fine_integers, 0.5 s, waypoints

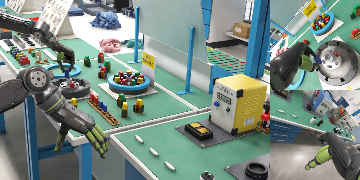R 381 -400 193, 1 0 -100, 99 -16 1, 96, tips 15 -12 123, 21 106 124, 4 106 125, -13 107 122, -28 104 102. L 369 480 103, 1 2 -100, -95 -30 -2, 7, tips 16 -31 124, 15 -62 125, 7 -44 63, -10 -42 56, -22 -41 51. Base. Camera 335 -1310 733, 18 91 -38, 98 -18 3
38054,-40013,19319,23875,20399,132,9600,1496,-1195,12309,2111,10564,12424,395,10617,12530,-1254,10668,12163,-2815,10435,10223,36919,48044,10333,-25145,18460,18,662,1562,-3138,12394,1540,-6153,12506,657,-4447,6289,-970,-4206,5633,-2177,-4140,5138,0,0,0

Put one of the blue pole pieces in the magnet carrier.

38055,-40019,19266,23895,20409,120,9600,1493,-1193,12310,2112,10562,12425,394,10616,12531,-1256,10666,12164,-2816,10434,10224,36936,47969,9286,-25202,18362,58,0,1691,-4226,12091,1643,-5169,12215,655,-4449,6281,-985,-4141,5675,-2146,-4140,5133,0,1,1
